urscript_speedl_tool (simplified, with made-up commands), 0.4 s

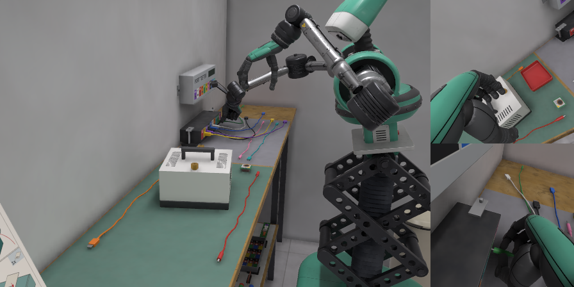R 35 513 1927, -40 91 14, 34 0 94, 0, tips 15 36 106, 19 56 108, 7 45 63, -10 43 56, -22 42 51. L 132 231 1300, 0 100 0, 97 0 -26, 61, tips 15 -9 125, 21 -85 126, 4 -85 125, -12 -86 122, -27 -87 110. Base. Camera 538, 0 30 95, 100 -1 0

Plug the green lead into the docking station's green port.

right: speedl(in_tool([-0.002, 0.000, -0.001, 0.00, 0.00, 0.00]), a=5)
right: rq_move(231)
right: set_thumb([0.006, -0.009, 0.001])
right: set_index([-0.002, 0.014, -0.003])
right: set_middle([0.000, -0.004, 0.022])
right: set_ring([0.000, -0.006, 0.019])
right: set_little([0.001, -0.004, 0.010])
left: speedl(in_tool([0.000, 0.000, 0.000, 0.00, 0.00, 0.00]), a=5)
left: rq_move(94)
left: set_thumb([0.000, 0.000, 0.000])
left: set_index([0.000, 0.000, 0.000])
left: set_middle([0.000, 0.000, 0.000])
left: set_ring([0.000, 0.000, 0.000])
left: set_little([0.000, 0.000, 0.000])
set_base([0.000, 0.000, 0.000])
